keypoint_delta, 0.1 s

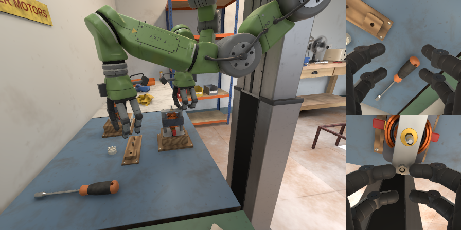R 33 212 592, 0 100 0, -36 0 93, 14, tips 18 -16 130, 18 15 130, -18 15 130, -18 -14 130. L -146 193 405, 0 100 0, 63 0 -77, 45, tips 18 30 146, 18 -31 147, -18 -30 146, -18 30 147. Base. Camera 1174, -2 37 93, 100 6 0

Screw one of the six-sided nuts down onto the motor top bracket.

R495500507510501514490501488t500504501i500497500m500497501r500502501 L500500500497500503503500496t500499500i500501500m500501500r500500500 B500500500
